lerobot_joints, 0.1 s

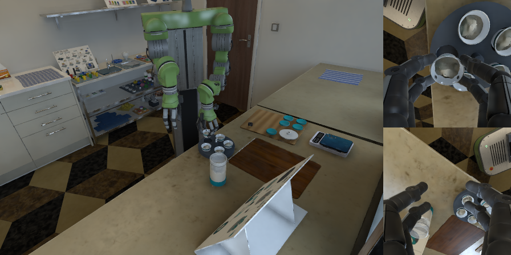R joints 2 14 91 13 106 164 -53, 561 -216 235, -1 0 -100, -92 40 1, 57, tips 18 -37 146, 18 36 147, -18 36 147, -18 -36 147. L joints -30 -6 70 48 121 146 2, 469 -24 82, 0 0 -100, 86 52 0, 33, tips 18 25 146, 18 -24 146, -18 -24 146, -18 24 146. Torso joints 755. Base. Camera 1434 -332 759, -82 19 -54, 25 97 -5
{"right_j1.pos": 2.3, "right_j2.pos": 14.0, "right_j3.pos": 91.4, "right_j4.pos": 12.6, "right_j5.pos": 105.7, "right_j6.pos": 164.3, "right_j7.pos": -53.1, "right_grip.pos": 45, "right_thumb_x.pos": 18.4, "right_thumb_y.pos": -36.6, "right_thumb_z.pos": 146.3, "right_index_x.pos": 18.4, "right_index_y.pos": 36.1, "right_index_z.pos": 146.8, "right_middle_x.pos": -18.4, "right_middle_y.pos": 36.4, "right_middle_z.pos": 146.8, "right_ring_x.pos": -18.4, "right_ring_y.pos": -36.1, "right_ring_z.pos": 146.5, "left_j1.pos": -29.8, "left_j2.pos": -6.0, "left_j3.pos": 70.2, "left_j4.pos": 47.8, "left_j5.pos": 120.9, "left_j6.pos": 146.5, "left_j7.pos": 1.9, "left_grip.pos": 26, "left_thumb_x.pos": 18.2, "left_thumb_y.pos": 24.8, "left_thumb_z.pos": 145.7, "left_index_x.pos": 18.4, "left_index_y.pos": -23.8, "left_index_z.pos": 146.0, "left_middle_x.pos": -18.4, "left_middle_y.pos": -24.1, "left_middle_z.pos": 145.6, "left_ring_x.pos": -18.4, "left_ring_y.pos": 24.4, "left_ring_z.pos": 146.0, "t1.pos": 754.9, "forward.pos": 0.0, "left.pos": 0.0, "turn_left.pos": 0.0}

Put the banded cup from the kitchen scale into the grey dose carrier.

{"right_j1.pos": 2.3, "right_j2.pos": 14.0, "right_j3.pos": 91.3, "right_j4.pos": 12.5, "right_j5.pos": 105.7, "right_j6.pos": 164.3, "right_j7.pos": -53.1, "right_grip.pos": 45, "right_thumb_x.pos": 18.4, "right_thumb_y.pos": -36.7, "right_thumb_z.pos": 146.3, "right_index_x.pos": 18.4, "right_index_y.pos": 35.9, "right_index_z.pos": 146.8, "right_middle_x.pos": -18.4, "right_middle_y.pos": 36.7, "right_middle_z.pos": 146.8, "right_ring_x.pos": -18.4, "right_ring_y.pos": -35.9, "right_ring_z.pos": 146.5, "left_j1.pos": -29.8, "left_j2.pos": -5.9, "left_j3.pos": 69.6, "left_j4.pos": 48.1, "left_j5.pos": 121.3, "left_j6.pos": 146.0, "left_j7.pos": 2.2, "left_grip.pos": 14, "left_thumb_x.pos": 18.2, "left_thumb_y.pos": 20.7, "left_thumb_z.pos": 144.6, "left_index_x.pos": 18.4, "left_index_y.pos": -16.9, "left_index_z.pos": 143.6, "left_middle_x.pos": -18.4, "left_middle_y.pos": -16.8, "left_middle_z.pos": 143.7, "left_ring_x.pos": -18.4, "left_ring_y.pos": 16.7, "left_ring_z.pos": 144.0, "t1.pos": 754.8, "forward.pos": 0.0, "left.pos": 0.0, "turn_left.pos": 0.0}
